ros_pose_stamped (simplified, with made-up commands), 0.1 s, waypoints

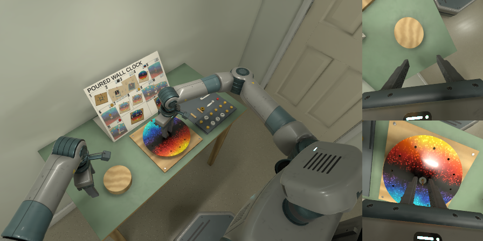R 600 -117 50, -1 0 -100, -15 99 0, 31. L 586 286 155, 0 0 -100, -90 44 0, 80. Base. Camera 198 318 980, 35 -47 -81, -73 -68 8
right_pose: {position: {x: 0.5995, y: -0.1172, z: 0.0497}, orientation: {x: 0.073, y: -0.997, z: 0.000, w: 0.003}}
right_gripper: {position: 0.0309}
left_pose: {position: {x: 0.5861, y: 0.2859, z: 0.1547}, orientation: {x: 0.531, y: -0.847, z: 0.001, w: 0.001}}
left_gripper: {position: 0.0800}
base: {forward: 0.0000, left: 0.0000, turn_left: 0.000}

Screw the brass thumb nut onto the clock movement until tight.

right_pose: {position: {x: 0.5991, y: -0.1314, z: 0.0897}, orientation: {x: 0.069, y: -0.998, z: -0.002, w: 0.000}}
right_gripper: {position: 0.0338}
left_pose: {position: {x: 0.5862, y: 0.2855, z: 0.1550}, orientation: {x: 0.532, y: -0.847, z: -0.002, w: 0.002}}
base: {forward: -0.0004, left: 0.0000, turn_left: 0.000}
